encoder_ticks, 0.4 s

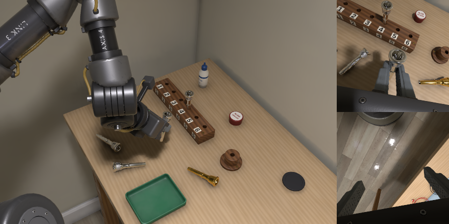R joints 126 -2 -105 96 -70 34 -170, 457 18 998, 0 0 -100, 0 100 0, 110. L joints -46 137 15 134 -68 -33 47, 433 529 878, 35 55 -76, 86 -51 3, 13. Torso joints 622. Camera 601 -112 1623, -16 67 -72, 97 24 1
3479,2021,854,3138,1257,2434,110,110,1528,3602,2223,3567,1276,1672,2580,13,622

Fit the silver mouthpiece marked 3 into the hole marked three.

3480,2021,855,3141,1257,2433,112,110,1667,3431,2059,3554,1339,1454,2300,0,622
